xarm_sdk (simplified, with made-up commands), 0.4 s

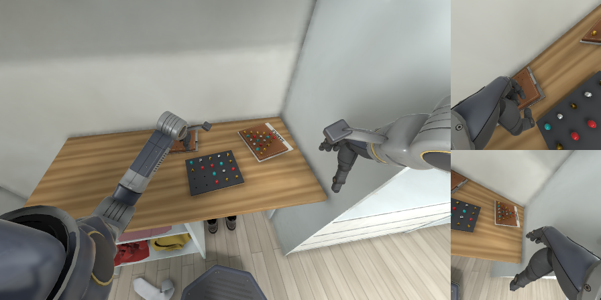R 390 -181 297, 0 0 -100, 100 2 0, 96, tips 15 -12 123, 21 106 124, 4 106 125, -13 107 122, -28 104 102. L 568 268 88, 0 1 -100, -95 -33 -1, 11, tips 18 -28 107, 18 -66 108, 6 -43 74, -9 -40 66, -21 -39 59. Base. Camera 110 15 620, 65 13 -75, 19 -98 0
right.set_servo_cartesian([389.6, -180.9, 297.3, -179.9, -0.2, 91.0])
right.set_gripper_position(850)
right.move_thumb(14.9, -12.1, 123.1)
right.move_index(21.1, 105.7, 124.2)
right.move_middle(3.9, 106.3, 125.3)
right.move_ring(-12.5, 106.7, 121.6)
right.move_little(-28.2, 104.4, 102.2)
left.set_servo_cartesian([567.6, 267.6, 87.7, -179.6, 0.4, -70.9])
left.set_gripper_position(100)
left.move_thumb(17.6, -28.3, 106.7)
left.move_index(17.8, -65.9, 107.7)
left.move_middle(6.1, -43.2, 74.2)
left.move_ring(-9.5, -40.2, 66.3)
left.move_little(-20.8, -38.6, 59.2)
base.move(0.0, 0.0, 0.0)

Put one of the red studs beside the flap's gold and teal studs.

right.set_servo_cartesian([389.6, -180.9, 297.1, -179.8, -0.2, 91.0])
left.set_servo_cartesian([522.0, 214.7, 62.8, -179.8, 0.1, -86.4])
left.set_gripper_position(104)
left.move_thumb(17.5, -28.2, 107.4)
left.move_index(17.7, -65.9, 107.7)
left.move_middle(6.1, -43.3, 74.1)
left.move_ring(-9.5, -40.2, 66.5)
left.move_little(-20.5, -38.6, 59.2)
base.move(0.2, 0.1, 0.0)
